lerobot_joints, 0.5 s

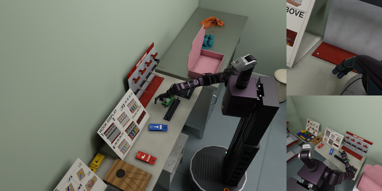R joints 30 34 -42 97 22 -60 70, 558 -125 49, 14 39 -91, 95 -32 0, 72, tips 13 -3 104, 20 82 105, 5 82 105, -8 34 55, -18 33 50. Torso joints 781. Base. Camera 328 1053 1527, 20 -63 -75, -97 -22 -6
{"j1.pos": 29.7, "j2.pos": 34.1, "j3.pos": -41.7, "j4.pos": 97.0, "j5.pos": 22.1, "j6.pos": -59.6, "j7.pos": 69.8, "grip.pos": 90, "thumb_x.pos": 12.9, "thumb_y.pos": -3.0, "thumb_z.pos": 104.2, "index_x.pos": 19.7, "index_y.pos": 81.8, "index_z.pos": 105.2, "middle_x.pos": 5.4, "middle_y.pos": 82.1, "middle_z.pos": 105.1, "ring_x.pos": -8.3, "ring_y.pos": 33.6, "ring_z.pos": 55.2, "little_x.pos": -17.8, "little_y.pos": 33.1, "little_z.pos": 50.2, "t1.pos": 781.2, "forward.pos": 0.0, "left.pos": 0.0, "turn_left.pos": 0.0}

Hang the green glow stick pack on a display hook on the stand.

{"j1.pos": 26.0, "j2.pos": 45.5, "j3.pos": -39.6, "j4.pos": 106.3, "j5.pos": 25.0, "j6.pos": -65.4, "j7.pos": 67.5, "grip.pos": 90, "thumb_x.pos": 12.9, "thumb_y.pos": -3.1, "thumb_z.pos": 104.0, "index_x.pos": 19.8, "index_y.pos": 80.9, "index_z.pos": 105.5, "middle_x.pos": 5.4, "middle_y.pos": 82.3, "middle_z.pos": 105.1, "ring_x.pos": -8.3, "ring_y.pos": 33.6, "ring_z.pos": 55.3, "little_x.pos": -17.5, "little_y.pos": 33.2, "little_z.pos": 50.2, "t1.pos": 781.2, "forward.pos": 0.0, "left.pos": 0.0, "turn_left.pos": 0.0}
